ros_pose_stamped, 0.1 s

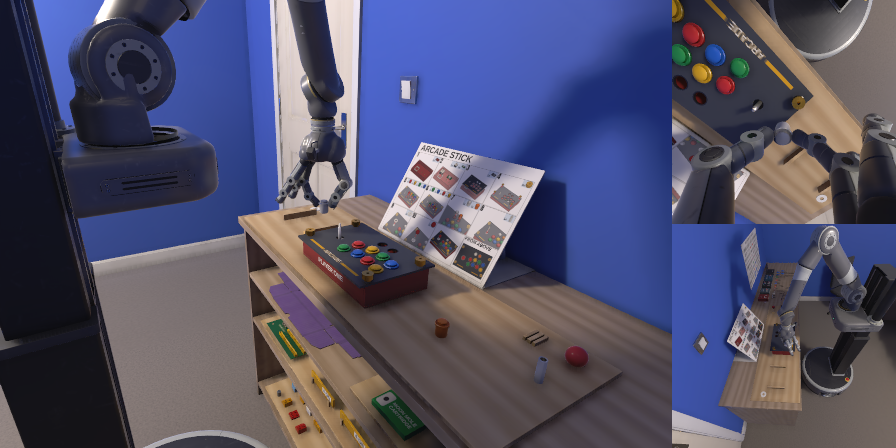R 488 166 161, 0 0 -100, -64 77 0, 22, tips 0 -26 175, 30 108 170, 0 20 177, -30 100 175. Base. Camera -5 -688 477, 49 79 -36, 85 -53 1
pose: {position: {x: 0.4882, y: 0.1659, z: 0.1608}, orientation: {x: -0.341, y: 0.940, z: 0.000, w: 0.001}}
gripper: {position: 0.0223}
thumb: {thumb_x: 0.0000, thumb_y: -0.0258, thumb_z: 0.1752}
index: {index_x: 0.0303, index_y: 0.1081, index_z: 0.1702}
middle: {middle_x: 0.0000, middle_y: 0.0199, middle_z: 0.1774}
ring: {ring_x: -0.0303, ring_y: 0.1001, ring_z: 0.1746}
base: {forward: 0.0000, left: 0.0000, turn_left: 0.000}

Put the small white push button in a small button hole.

pose: {position: {x: 0.5162, y: 0.1204, z: 0.1679}, orientation: {x: -0.340, y: 0.940, z: -0.001, w: -0.001}}
gripper: {position: 0.0076}
thumb: {thumb_x: 0.0000, thumb_y: -0.0162, thumb_z: 0.1723}
index: {index_x: 0.0303, index_y: 0.1089, index_z: 0.1698}
middle: {middle_x: 0.0000, middle_y: 0.0076, middle_z: 0.1726}
ring: {ring_x: -0.0303, ring_y: 0.0992, ring_z: 0.1751}
base: {forward: 0.0001, left: 0.0000, turn_left: 0.000}
